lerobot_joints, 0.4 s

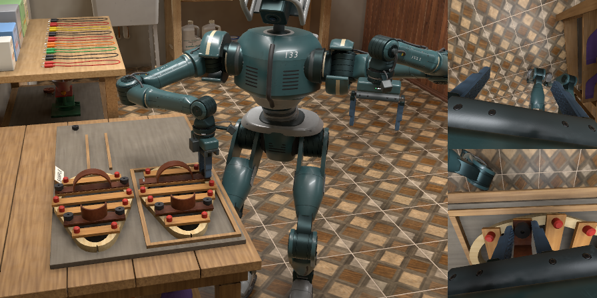R joints 73 44 -82 118 -102 91 -58, 384 -144 61, 0 1 -100, 76 65 1, 32. L joints 116 71 -92 111 107 -108 42, 380 342 274, 0 0 -100, 0 -100 0, 110. Torso joints 255. Base. Camera 1920 356 855, -88 -25 -41, -28 96 0
{"right_j1.pos": 73.0, "right_j2.pos": 43.6, "right_j3.pos": -82.3, "right_j4.pos": 117.6, "right_j5.pos": -102.4, "right_j6.pos": 91.3, "right_j7.pos": -57.7, "right_grip.pos": 29, "left_j1.pos": 116.5, "left_j2.pos": 71.5, "left_j3.pos": -92.0, "left_j4.pos": 110.6, "left_j5.pos": 106.5, "left_j6.pos": -108.2, "left_j7.pos": 41.7, "left_grip.pos": 100, "t1.pos": 255.1, "forward.pos": 0.0, "left.pos": 0.0, "turn_left.pos": 0.0}

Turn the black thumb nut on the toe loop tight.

{"right_j1.pos": 73.1, "right_j2.pos": 43.5, "right_j3.pos": -82.5, "right_j4.pos": 117.5, "right_j5.pos": -102.3, "right_j6.pos": 91.3, "right_j7.pos": -61.3, "right_grip.pos": 0, "left_j1.pos": 116.5, "left_j2.pos": 71.5, "left_j3.pos": -92.0, "left_j4.pos": 110.6, "left_j5.pos": 106.5, "left_j6.pos": -108.2, "left_j7.pos": 41.7, "left_grip.pos": 100, "t1.pos": 255.1, "forward.pos": 0.2, "left.pos": 0.1, "turn_left.pos": 0.0}
